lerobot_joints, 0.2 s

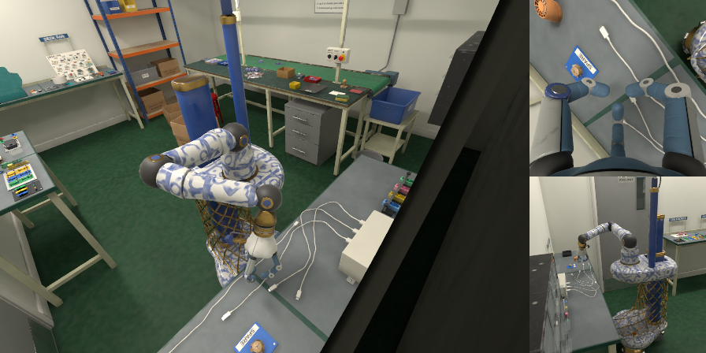R joints 87 79 86 122 74 -90 112, 428 -281 90, 11 -41 -91, -21 88 -42, 26, tips 0 -21 133, 18 11 133, -18 11 133. Torso joints 522. Base. Camera 724 -497 759, -56 54 -63, 73 68 -7
{"j1.pos": 86.7, "j2.pos": 79.1, "j3.pos": 86.1, "j4.pos": 121.7, "j5.pos": 73.9, "j6.pos": -89.8, "j7.pos": 112.4, "grip.pos": 18, "thumb_x.pos": 0.0, "thumb_y.pos": -21.2, "thumb_z.pos": 132.6, "index_x.pos": 17.9, "index_y.pos": 10.5, "index_z.pos": 132.6, "middle_x.pos": -18.2, "middle_y.pos": 10.6, "middle_z.pos": 132.7, "t1.pos": 522.3, "forward.pos": 0.0, "left.pos": 0.0, "turn_left.pos": 0.0}

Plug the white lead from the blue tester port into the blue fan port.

{"j1.pos": 89.6, "j2.pos": 81.3, "j3.pos": 84.8, "j4.pos": 113.9, "j5.pos": 74.8, "j6.pos": -88.3, "j7.pos": 109.8, "grip.pos": 18, "thumb_x.pos": 0.0, "thumb_y.pos": -21.1, "thumb_z.pos": 132.6, "index_x.pos": 17.9, "index_y.pos": 10.3, "index_z.pos": 133.0, "middle_x.pos": -18.5, "middle_y.pos": 10.6, "middle_z.pos": 132.9, "t1.pos": 522.5, "forward.pos": 0.0, "left.pos": 0.0, "turn_left.pos": 0.0}
